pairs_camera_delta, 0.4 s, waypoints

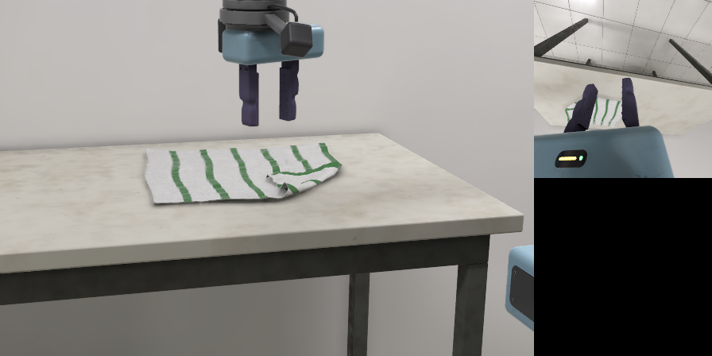R -13 -67 914, 0 96 27, -79 16 -60, 38. Camera 1188, 1 -97 -26

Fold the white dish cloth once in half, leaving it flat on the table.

position x=+12 y=-5 z=+117 rotation rx=+0.5 ry=-24.1 rz=-6.6
